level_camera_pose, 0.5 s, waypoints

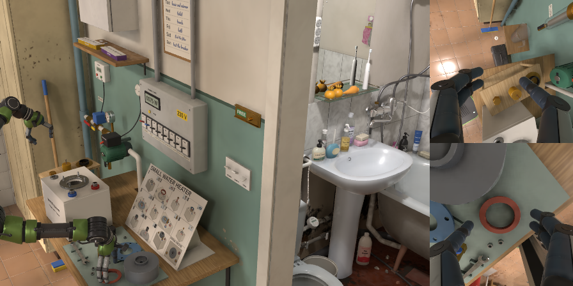R -387 1157 1455, 0 100 -1, -17 0 -98, 97, tips 0 -58 145, 12 57 147, -12 57 147. L -830 910 2131, 12 94 32, 93 -22 31, 61, tips 0 40 145, 12 -39 146, -12 -39 146. Base. Camera 1207, 0 40 92, 100 -1 0
R403789614500600499483500402097t500500500i500500500m500500500 L293727783512594532593478531061t500500500i500500500m500500500 B500500500

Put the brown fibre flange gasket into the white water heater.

R403795615500600500486500401098 L293728783512594532593478531061
